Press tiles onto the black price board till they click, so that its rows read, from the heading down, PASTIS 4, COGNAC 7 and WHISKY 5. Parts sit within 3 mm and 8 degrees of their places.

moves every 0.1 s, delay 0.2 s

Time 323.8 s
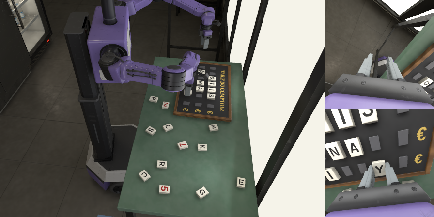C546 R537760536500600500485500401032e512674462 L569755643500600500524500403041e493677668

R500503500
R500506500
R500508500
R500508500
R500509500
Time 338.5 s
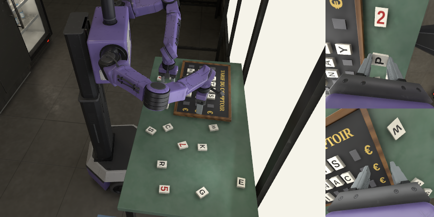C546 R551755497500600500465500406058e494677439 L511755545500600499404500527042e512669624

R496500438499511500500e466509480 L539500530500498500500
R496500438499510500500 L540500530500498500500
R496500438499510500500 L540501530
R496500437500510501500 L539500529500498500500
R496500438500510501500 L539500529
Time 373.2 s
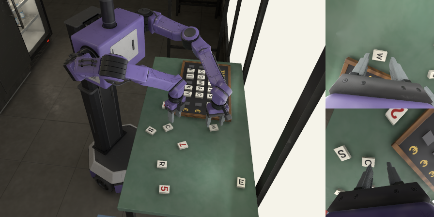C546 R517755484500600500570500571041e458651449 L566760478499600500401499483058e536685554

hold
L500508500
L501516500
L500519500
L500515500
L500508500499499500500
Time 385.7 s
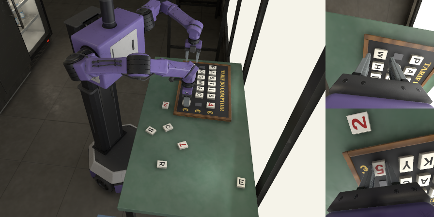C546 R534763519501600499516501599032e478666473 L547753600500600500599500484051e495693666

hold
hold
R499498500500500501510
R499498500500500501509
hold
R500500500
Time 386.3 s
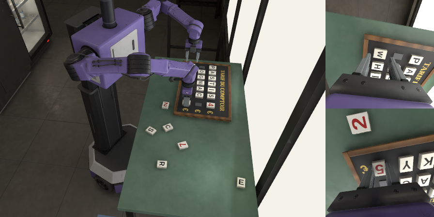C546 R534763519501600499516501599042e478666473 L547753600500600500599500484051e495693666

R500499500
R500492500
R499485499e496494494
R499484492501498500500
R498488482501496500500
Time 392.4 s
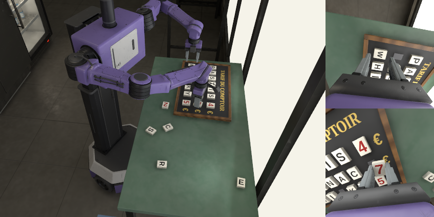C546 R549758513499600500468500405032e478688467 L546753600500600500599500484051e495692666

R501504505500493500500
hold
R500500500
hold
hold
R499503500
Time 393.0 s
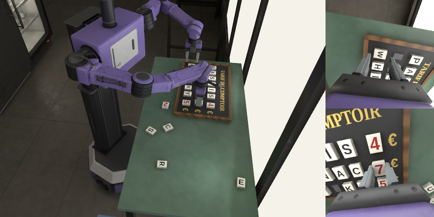C546 R550760516500600500485500401032e480691473 L546753600500600500599500484051e495692666

R499506500501501499500
R499508500
R500507500
R500508500
R500509500
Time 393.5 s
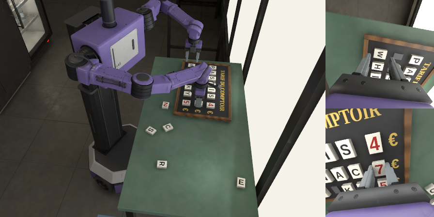C546 R550763516501600501484501401032e480692472 L546753600500600500599500484051e495692666

R500512500
R500516500
R500516500
hold
hold
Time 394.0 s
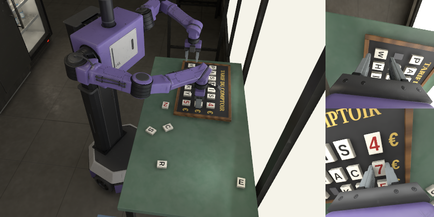C546 R550764516501600500484500401032e480693473 L546752601500600500599500484051e495692666

R500507500
R500500500
R500498500e499502497
R500497500e500502499
hold
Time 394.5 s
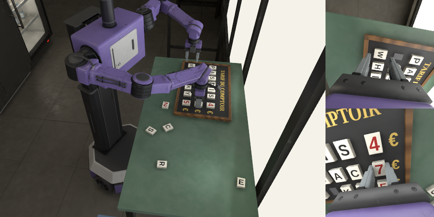C546 R550764516501600500484500401032e480692472 L547753600500600500599500484051e495692666

hold
hold
R500497500500500500510
R500497500500500500509
R499497500 L499500499500500500497
R499492500 L497500492500503500500
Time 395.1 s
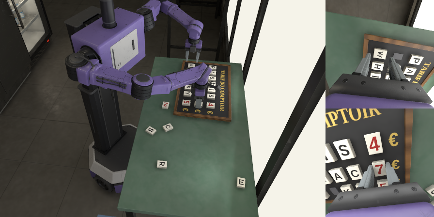C546 R550763516501600500484500401042e480693472 L547753600500600500599500484051e495692666

R499485499500500501500 L495500482500508500500
R499485494 L491501469500514500500
R498489488 L487501459500518500500
R498492479 L483501450500521500500
R497491472 L482500445499524500500
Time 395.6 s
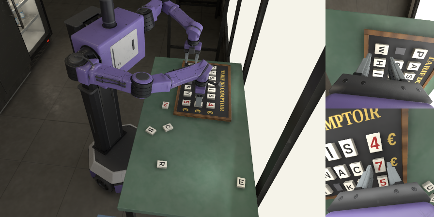C546 R550759516500600500484500401041e480690471 L545753594500600500597500475048e500692665

R496493466e491498476 L480500442499525500500
R495494462e489500474 L479500442499525500500
R495497460 L478500442500525500500
R495497458 L478500442499526500500
R495499458 L477501442499526500500
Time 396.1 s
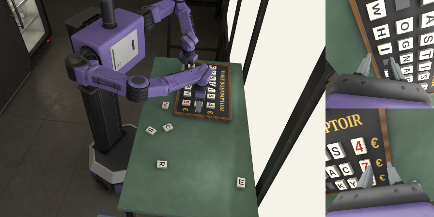C546 R548755503500600500484500401041e476688461 L536753569500600500581500441048e525685651

R495499459 L477501442499526501500e537490433
R495499460e487502481 L475501443499525501500
R495499459e486502481 L475500443499525501500
R495500459e485503482 L474500443499525500500
R495499459 L474501443499526500500
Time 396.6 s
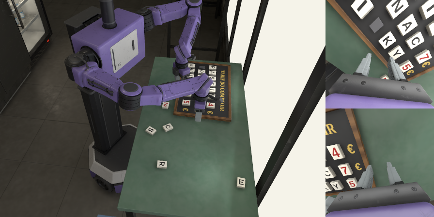C546 R546754483500600500484500401041e469687450 L525754543500600501550501413048e545677621

R495498459 L473500443499526500500
R495499459 L472500444499526501500
R495499460 L472500445499525500500
R495498460e489503489 L472501445498525500500
R495498460 L471501445498526500500
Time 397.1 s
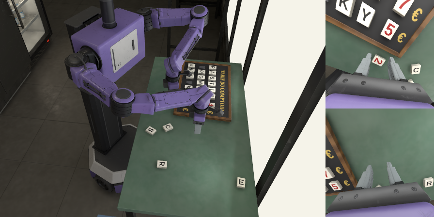C546 R543754464500600500484500401041e463688442 L513754516500600501510501401048e549676588

R495499459 L470500445499526501500
R495499459 L469500445499526501500
R496499460 L470502447499525500500
R496499463 L472507453499523500500
R496499468e496503497 L476511460499520500500
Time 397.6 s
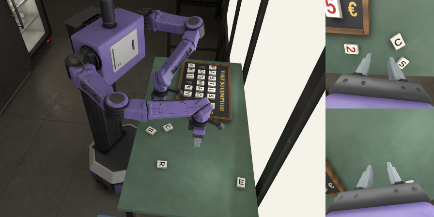C546 R541753444500600500484500401041e458688438 L499755491500600501469501405048e540676560

R497499476e498504498 L483512470499515500500
R498499484 L489510480499511500500
R499499491 L495506489
R500499497 L498502496
hold
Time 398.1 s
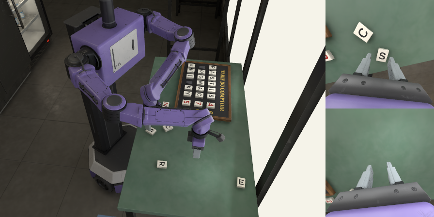C546 R539753430500600501484501401041e456689437 L488759474500600501442501419048e527680544

L500500500
hold
L500501500
L500509500
L499516500
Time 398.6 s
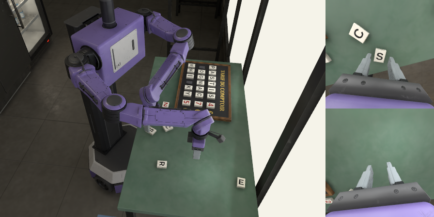C546 R539753430500600500484500401041e456689436 L488760473500600500441500420048e527681543

L499518500
L500514500
L500509500
hold
hold
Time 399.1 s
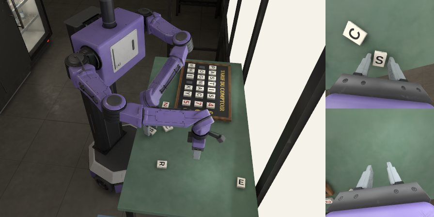C546 R539753430500600500484500401041e456689436 L487766473500600500441500419048e526684542

hold
L500499500500500500460
L500499500500500500460
L500500500500500500460
L500500500500500500490
L500496500500500500490
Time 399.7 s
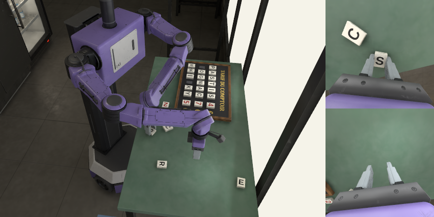C546 R539753430500600500484500401041e456689436 L487767473500600500441500419032e526685542

L500487500500500500490
L502482503
L506481509500499500500
L510482519500497500500
L516481528500495501500
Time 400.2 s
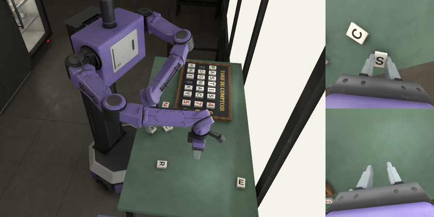C546 R539753430500600500484500401041e456689436 L488762473500600500441500419032e526683543

L522483538500494501500
L528489546501493500500
L530496551501492500500
L531500553501492500500
L531501554501492500500
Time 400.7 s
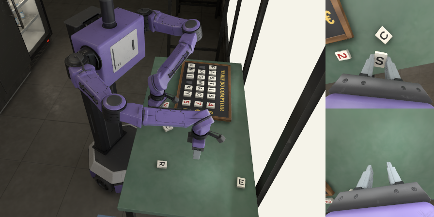C546 R539753430500600500484500401041e456689436 L497755489500600499448499415032e538677556

L531500554501492500500
L531500554501492500500
L531501553501492500500
L531501553501492500500
L531501554501492500500
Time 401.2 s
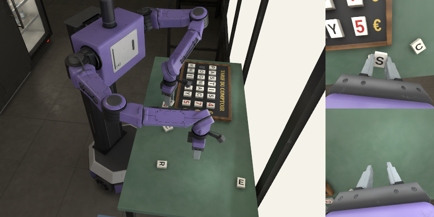C546 R539753430500600500484500401041e456689436 L512755514500600499460499408032e548674583

L531501554501492500500
L531501554501492500500
L531501553501492500500
L531501553501492500500
L529505550501492500500
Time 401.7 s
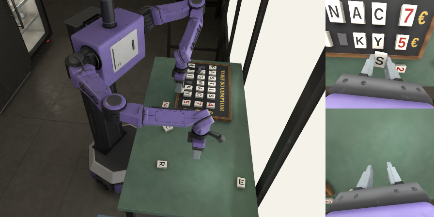C546 R539753430500600500484500401041e456689436 L527755539499600499472499404032e547673613

L525509545501493500500
L520513536501495499500
L515512526501496499500
L510509516
L505505507
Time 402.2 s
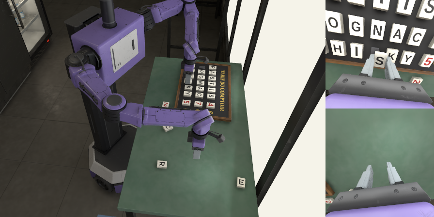C546 R539753430500600500484500401041e456689436 L539758559500600499482499402032e536678639

hold
hold
hold
L499503500
L499506500
L500508500
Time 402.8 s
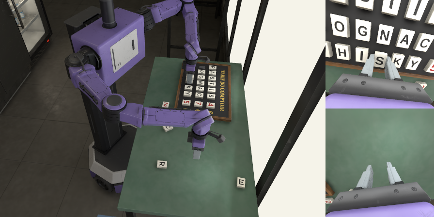C546 R539753430500600500484500401041e456689436 L541760562500600500484500401032e534679642

L500507500
L500508500
L500510500
L500513500500499500500
L500517500
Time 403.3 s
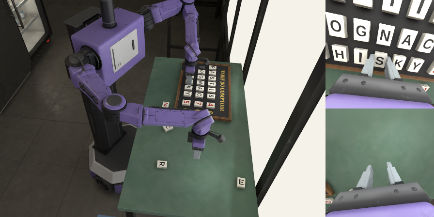C546 R539753430500600500484500401041e456689436 L541763562500600500484500401032e535680641

L499517500
hold
hold
L499508500
L499500500
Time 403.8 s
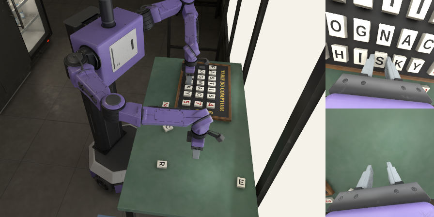C546 R539752430500600500484500401041e456689436 L541763562502600500484500401032e535679640

L499498500
L499497500
hold
hold
hold
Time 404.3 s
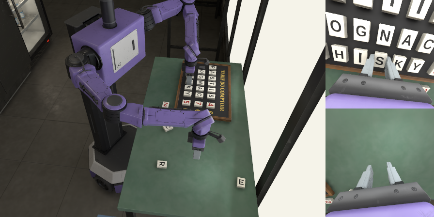C546 R539753430500600500484500401041e456689436 L541763562502600500484500401032e535680641

L499497500500500501510
L499497500500500501509
hold
hold
L500499500
